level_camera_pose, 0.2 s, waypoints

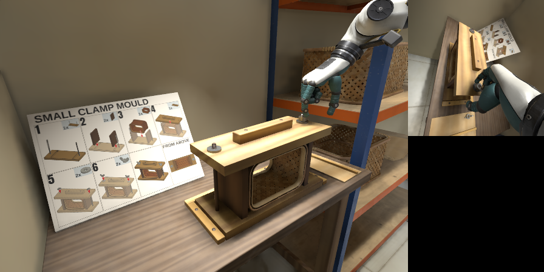R 297 161 558, 0 100 0, -100 0 -7, 35, tips 15 10 124, 15 77 126, 6 44 74, -10 40 66, -22 39 59. Base. Camera 379, -2 36 93, 100 6 0
R574540389500600500400500493035t500500500i500500500m500500500r500500500l500500500 B500500500

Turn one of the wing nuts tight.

R571540392500600500400500493037i500505500
